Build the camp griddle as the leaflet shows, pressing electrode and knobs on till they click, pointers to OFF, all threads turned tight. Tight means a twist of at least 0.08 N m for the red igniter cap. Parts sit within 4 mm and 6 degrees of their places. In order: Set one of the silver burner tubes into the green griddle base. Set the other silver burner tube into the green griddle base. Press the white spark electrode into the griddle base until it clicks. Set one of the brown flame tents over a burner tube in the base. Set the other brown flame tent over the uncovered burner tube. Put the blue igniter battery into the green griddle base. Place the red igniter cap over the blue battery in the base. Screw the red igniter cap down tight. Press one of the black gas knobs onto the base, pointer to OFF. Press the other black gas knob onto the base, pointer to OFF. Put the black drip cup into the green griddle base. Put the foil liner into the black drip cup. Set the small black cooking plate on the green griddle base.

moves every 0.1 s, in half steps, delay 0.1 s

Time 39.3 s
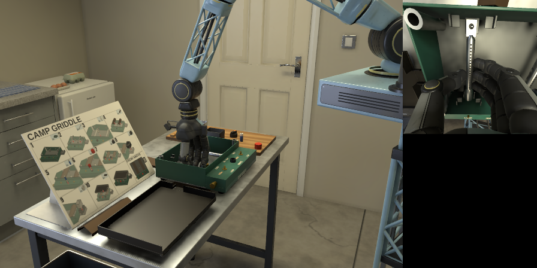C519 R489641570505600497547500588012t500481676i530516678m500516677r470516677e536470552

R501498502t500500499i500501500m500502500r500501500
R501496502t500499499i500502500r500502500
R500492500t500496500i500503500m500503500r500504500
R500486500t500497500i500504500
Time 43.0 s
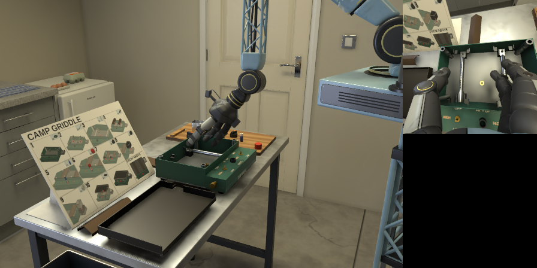C519 R497620581437577515547522586114t500432683i530593677m500569684r470593677e555453585

Ri500512490m500508497r500512490
hold
Rt500499499
R500496500
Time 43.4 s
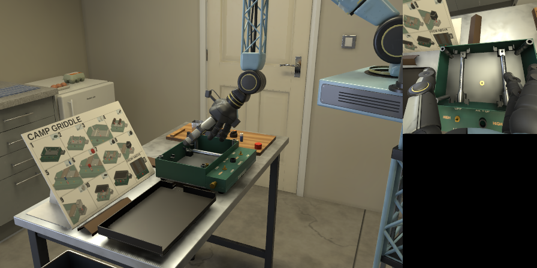C519 R497620581437577515547522586152t500408676i530623658m500590678r470623658e555453585

R501492502
R503486505501500502500
R506482510502502503500
R514482520501504506500
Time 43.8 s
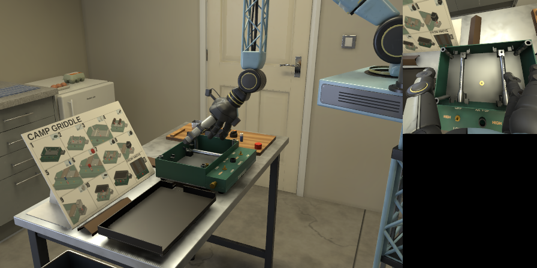C519 R497618581437576515546522586152t500408676i530624657m500590678r470624657e556451585

R520488530501506506500t500502500m500498500
R526492540501508506500t500505500m500494500e511498519
R528496546500508504500t500508500m500491500e513498522
R533498550498510501500t500510500m500490500
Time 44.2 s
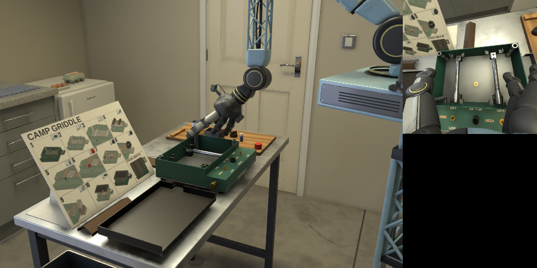C519 R501615587435573519549522584152t500410676i530624657m500587678r470624657e559450588

R534500557496512498500t500510500m500490500
R535502558495510496500t500509500m500489500
R535504558496510493500t500507500m500489500
R535504558494510490500t500506499m500489500
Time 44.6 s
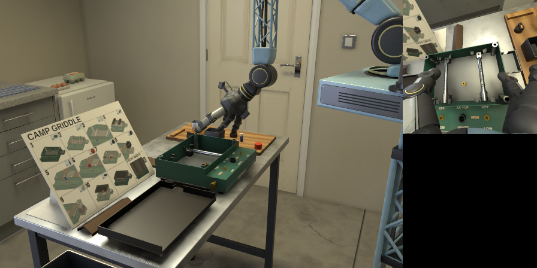C519 R509615599437574522555524580129t500422677i530624657m500574678r470624657e564449595

R535504558492510486500t500506499m500489500
R535506558491510485500t500507499m500489500e531482521
R533508559491510482500t500508500m500488500
R532510558489512478500t500509500m500488500
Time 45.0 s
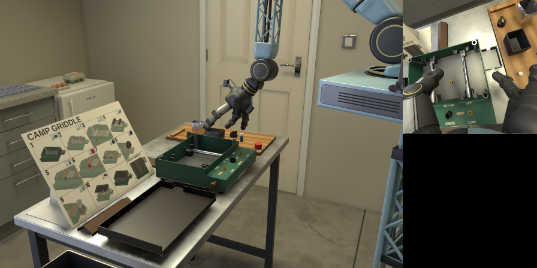C519 R517616611445581522563523574109t500429676i530624657m500561678r470624657e571446602

R532510558488512477500t500509500m500488500
R532512558489510474500t500509500m500488500
R531514556490510471500t500509500m500488500
R528514555489512469500t500509500m500488500
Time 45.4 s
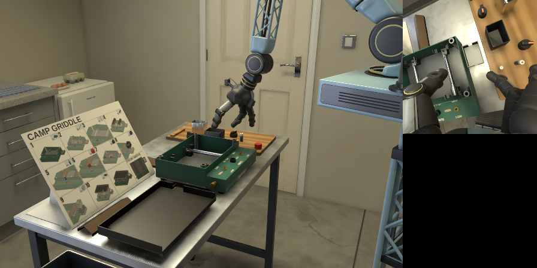C519 R524619623461590518572518567086t500438676i530624657m500547678r470624657e576444605

R527516554489512469500t500510500m500488500
R525520550489510469500t500509500m500488500
R522522545489508469500t500510500m500488500
R518522538490508471500t500511500m500488500
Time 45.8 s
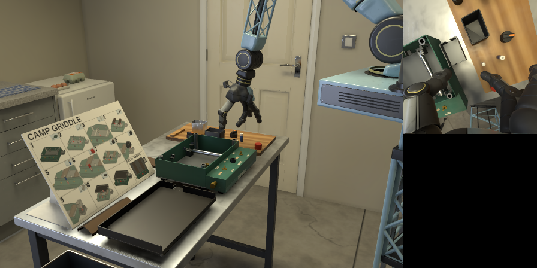C519 R531623635482598512580507559062t500448676i530624657m500533678r470624657e573446605

R514522531492506475500t500512500m500495500
R511524522495504480500t500512500m500495500
R508522516497504483500t500512500
R505516509498502489500t500512500
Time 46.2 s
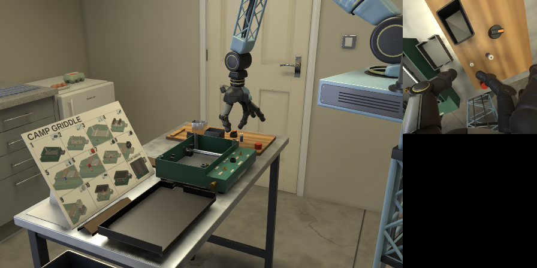C519 R535628641501600505583497555040t500460676i530624657m500524678r470624657e565453604

R502512503t500513500
R500506500499500498500t500502499i500500501m500496499r500500501
Rt500505498i500497503m500489496r500498502
Rt500502500i500500501m500501500r500500501
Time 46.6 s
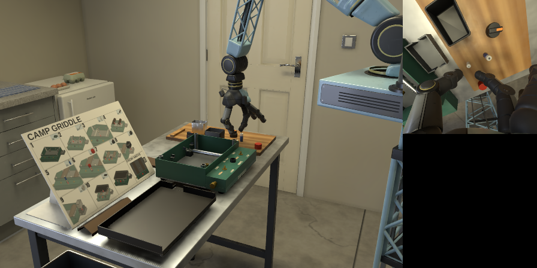C519 R535631642506600504584493554025t500473676i530625657m500521678r470625656e562456603

Rt500502500m500499500
Rt500506498i500497502m500495498r500497503
R501508502t500501500i500500499m500503501r500500499
R501518502t500501500m500501500
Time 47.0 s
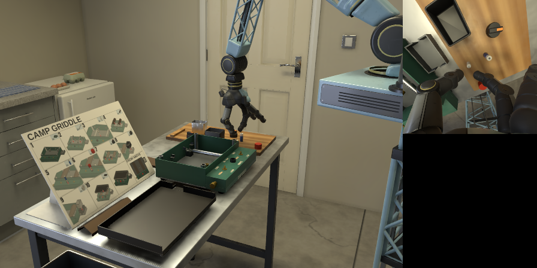C519 R535631642506600503584493554019t500475675i530622659m500517677r470624657e562456603

R500534500t500500501i500503497m500507502
R500546500501500502500t500501501i500506495r500505496
R500548500m500503501r500505496e484536519
R502542499e487534517
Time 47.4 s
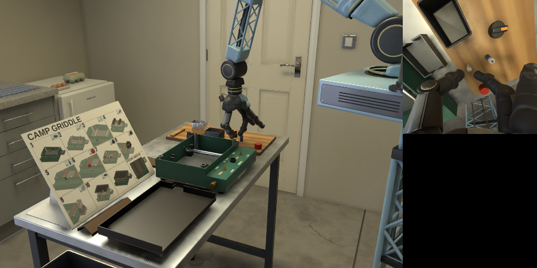C519 R535637642506600504584493555021t500476675i530618663m500520677r470620661e559461606

R502530499e490524511
R501518502e494514506
Re497504502
hold
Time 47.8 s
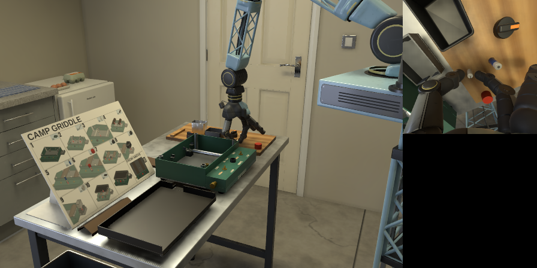C519 R535644642505600504584493554021t500477676i530624657m500521678r470625657e557467608

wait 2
Rt500503500m500497500
Rt500505500m500495500
hold
Rt500505500m500495500
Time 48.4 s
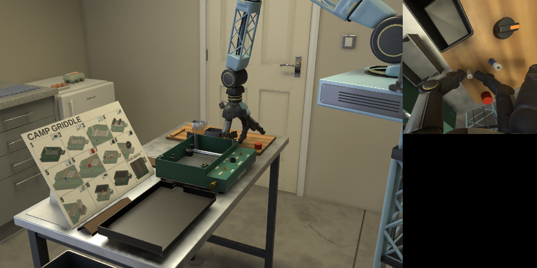C519 R535644643505600504584493554017t500479676i530624657m500519678r470625657e557467608

Rt500505500m500495500
Rt500502499m500496498
Rt500506498i500497502m500490496r500497503
Rt500510496i500493506m500484493r500493506
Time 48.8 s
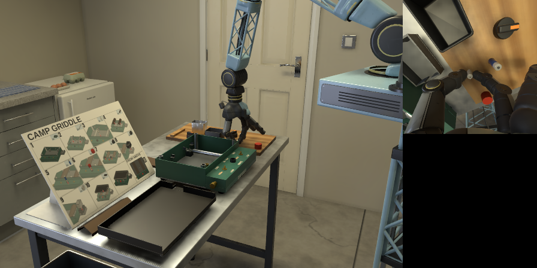C519 R535644643505600504584493554010t500482676i530624657m500515678r470625657e557467608

R500494500t500511495i500492507m500484493r500493506
R502484499t500511495i500492506m500484493r500492506
R502466499i500492506r500492506
R500444500i500492506m500483493r500492506e522456482
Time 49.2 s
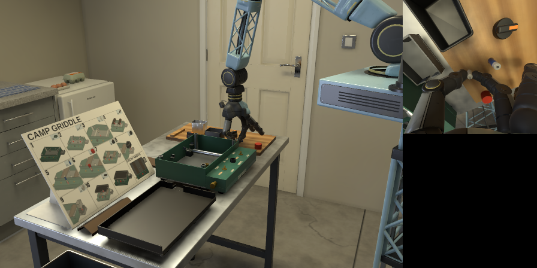C519 R535643643505600504584493554007t500484675i530617664m500514677r470618663e557466608

R496430493t500510496i500492505r500492505e527446475
R490428483500496500500i500492505r500492505e526444466
R479436461499490498500i500496502r500492505e516450453
R464450435499484498500i500495503r500492505e502460441
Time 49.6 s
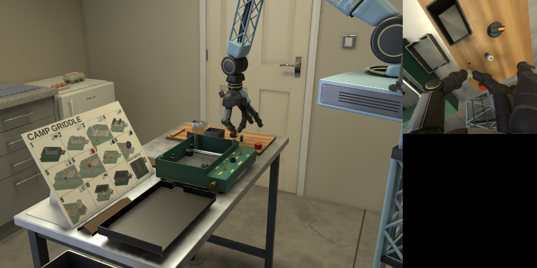C519 R534630641505600504583494555007t500484675i530606671m500514677r470607670e562455602

R451466415500478500500e489472434
R445482400500474500500i500495503r500496502e478484432
R444494394500474500500e473494432
R441502393500474500500e472502433
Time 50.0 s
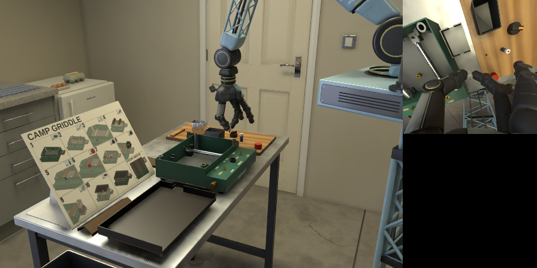C519 R525622624504600505574494567007t500484675i530602674m500514677r470600674e561448589

R442508395500472500500r500499500e468508435
R442514395499472498500e466514436
R445524400500474500500r500498501e465522442
R450534409500478500500r500497501
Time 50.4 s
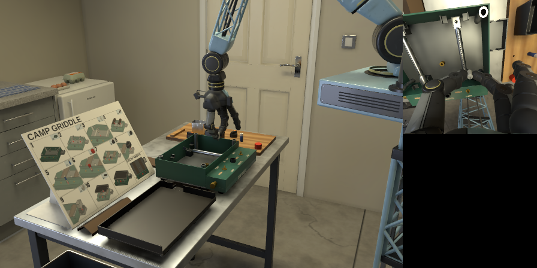C519 R512623601504600506559493581007t500484675i530600674m500514677r470598675e553450574

R460542429498482501500
R474544453498488501500
R486538476498494501500
R494526490501496502500
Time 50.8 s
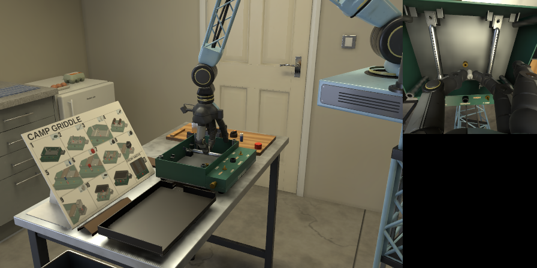C519 R503632586503600506547493588007t500484675i530600674m500514677r470595676e546457566

R500514496
R502506499
hold
hold
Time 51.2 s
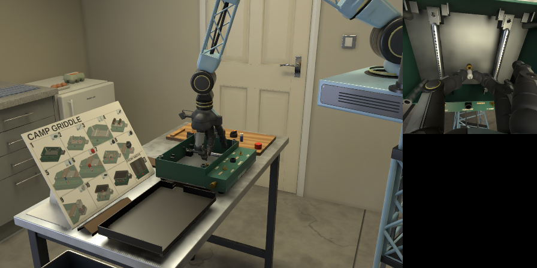C519 R502635584503600507545493589007t500484675i530600674m500514677r470595676e543460564

hold
R500500500
R501506502499500498500
R501510502
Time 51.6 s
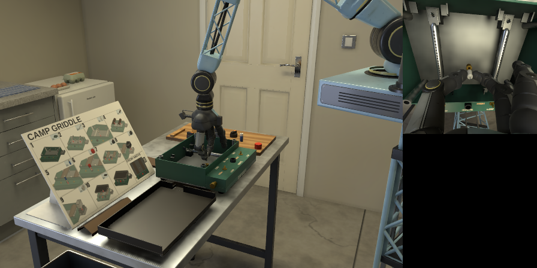C519 R502636584503600507545493589007t500484675i530600674m500514677r470595676e543460564

R498510501
R498510501
R500510500
R500510500
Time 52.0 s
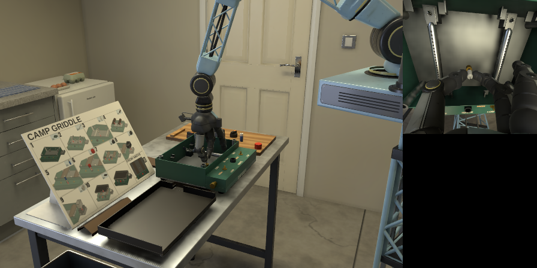C519 R502638585503600506545493589007t500484675i530600674m500514677r470595676e542462565

R500510500
R502508499
hold
hold
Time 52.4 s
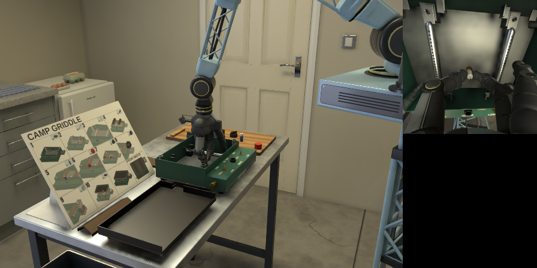C519 R502640584503600506545493589007t500484675i530600674m500514677r470595676e541464565

hold
R501502502t500517492i500501499m500473487r500502499
R501508502t500525487m500462478
R500512500t500526487i500500499m500461477r500501500
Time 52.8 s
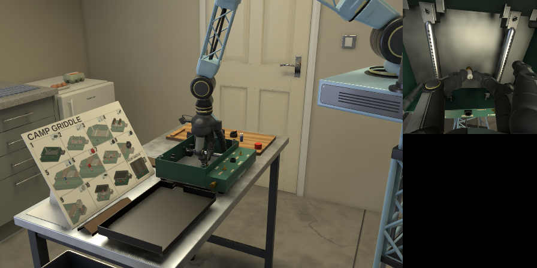C519 R502640585503600506545493589007t500484675i530600674m500514677r470596676e541464565

R500514500i500498501r500499500
R500516500i500496502r500498501
Ri500495502
hold
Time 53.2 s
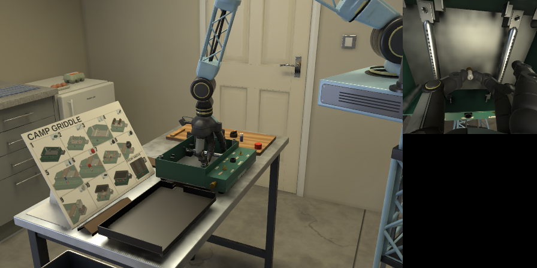C519 R502642584503600506545493589006t500485674i530598675m500514677r470595676e540465565

hold
hold
R500514500
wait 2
R500506500
R500500500
R500498500
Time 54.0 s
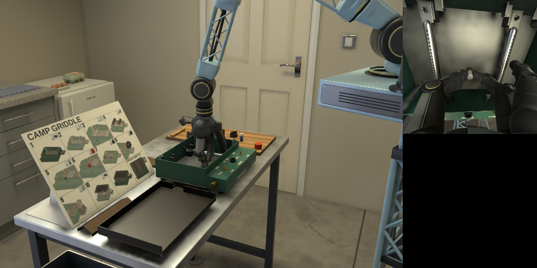C519 R502642584503600506545493589006t500485674i530595676m500514677r470595676e540465565

R500496500
R500494500
hold
R500496500
hold
Rt500520491m500470484
R500494500t500507498m500489496
Rt500499500m500500501
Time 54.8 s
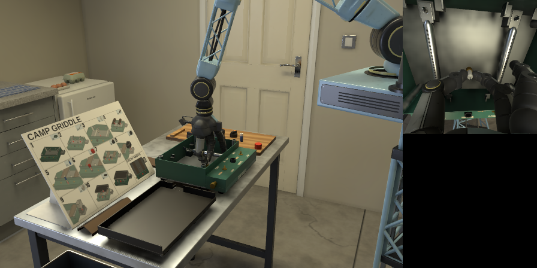C519 R502641584503600506545493589006t500484675i530595676m500514677r470595676e540465565

Rm500501500
R500496500t500500499
Rt500500499m500500499
R500498500t500497500m500502499
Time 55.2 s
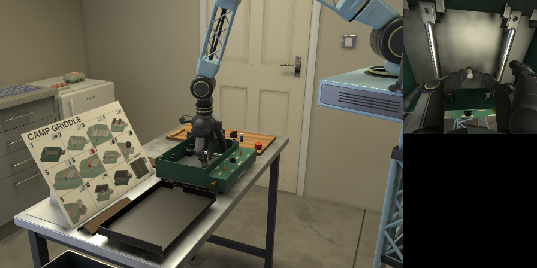C519 R502640584503600506545493589011t500482675i530595676m500516678r470595676e541464565

R500492500t500497500m500502499
R500484500m500502499
R503476501t500499500i500502499r500502499
R503470501t500499500i500515492m500502500r500515492
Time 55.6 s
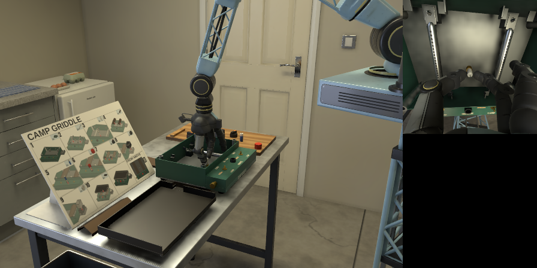C519 R502638584503600506545493589015t500480675i530595676m500518677r470595676e541463565

R500468500i500517491m500502501r500517491
R500474500t500498501i500517490r500516490
R500486500i500515489r500516489
Ri500513490r500513490
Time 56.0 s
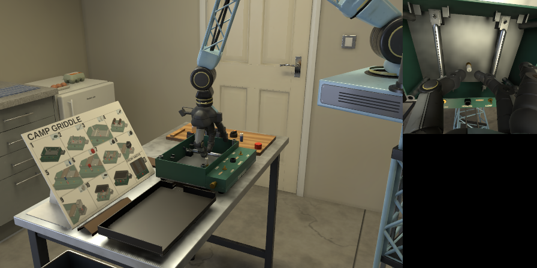C519 R502632584503600506545493589018t500479676i530612667m500520678r470612667e545458564

Rt500499500i500510492r500510492
hold
R500498500r500504496
R500490500
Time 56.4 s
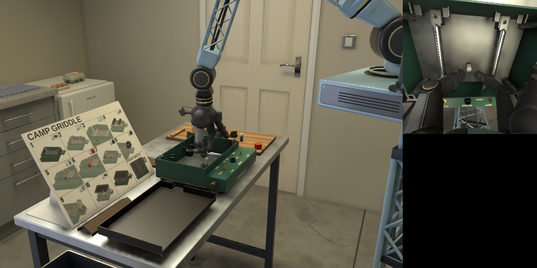C519 R502632584503600506545493589020t500477676i530624658m500520678r470621660e545458564

R500480500i500501499
R498466497499496505500r500504496
R496456489497488511500t500502500m500498500r500503497
R487460475498474520500t500505500m500495500
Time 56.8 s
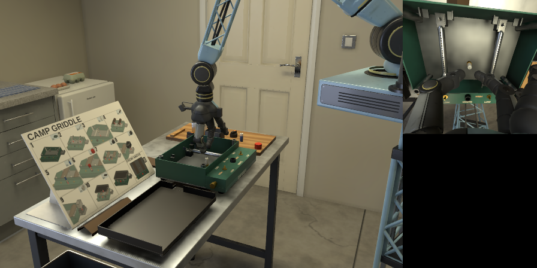C519 R501627584500600506544495590020t500477676i530624657m500520678r470622660e547454564

R479472461499458529500
R470484450502446534500t500505500m500495500
R466490443505438536500t500502500m500499500
R462496436510436536500t500507498i500498502m500490496r500502498
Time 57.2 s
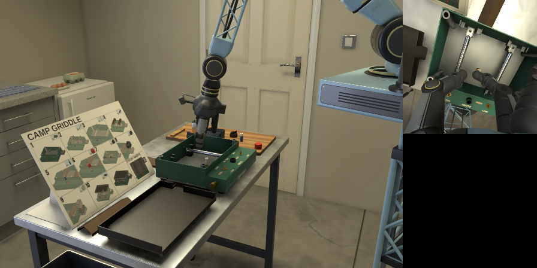C519 R495621575478598503512499599010t500482676i530625657m500515678r470621661e554447566

R460498433513434534500t500501500i500500501m500499500r500504496
R459500431519432533500t500504499i500499501m500493498r500504497
R460502433523434531500t500513495i500494505m500482492r500501499
R460502433525438527500t500501500i500499500m500498500r500504496
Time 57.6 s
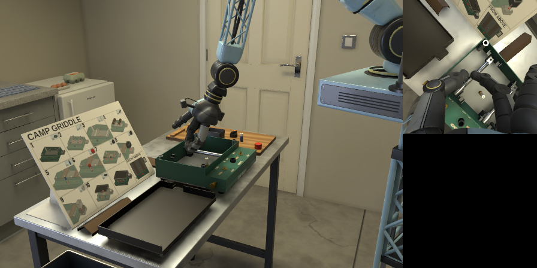C519 R486621561455589498465484592001t500486675i530623658m500510676r470622660e552448559

R460504438529444525500t500498501i500505496m500505502
R461504439530446524500i500507493m500506503
R461504439533446520500e486532387
R459502439535446519500i500505496m500502501e491534384
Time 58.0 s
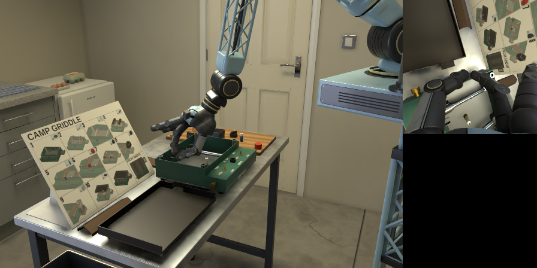C519 R477621548442581495435459564002t500486675i530621661m500511678r470624657e547453539

R458504434537446520500i500503497
R457504432541444518500i500503497
R453504430544442516500i500505496
R451506427549442515500i500503497
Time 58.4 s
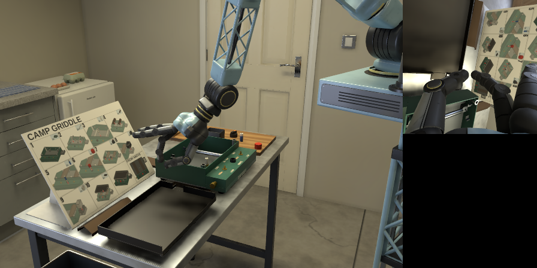C519 R467622534436576492424438518004t500486675i530619662m500512678r470624657e546460516

R449506423550440514500e523552379
R448504421550440510500i500505496e526550391
R448504424551440507500i500505496
R449506426550438505500
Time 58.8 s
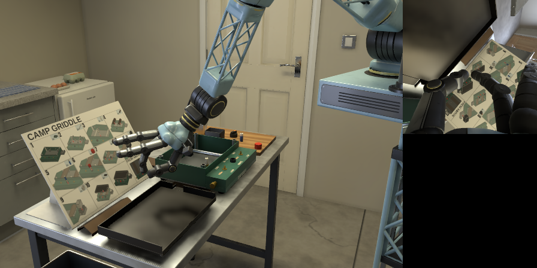C519 R456623517434575490434436460004t500486675i530621661m500512678r470624657e549470493

R450506425550438502500
R450506428547440500500
R457504435540446497500e497518490
R464504447534454494500e488508512
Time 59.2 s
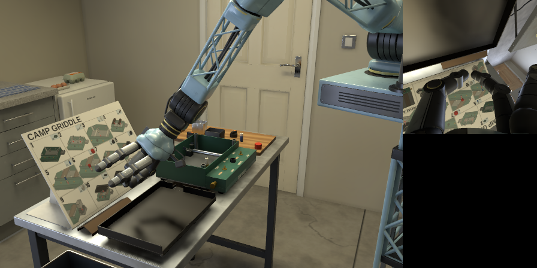C519 R445624501440579488463459416004t500486675i530624657m500513678r470624657e552477482

R467504452527458495500e481500530
R473502463520466495500e477496539
R480502475515474494500e477492544
R484500477511478496500e480498533
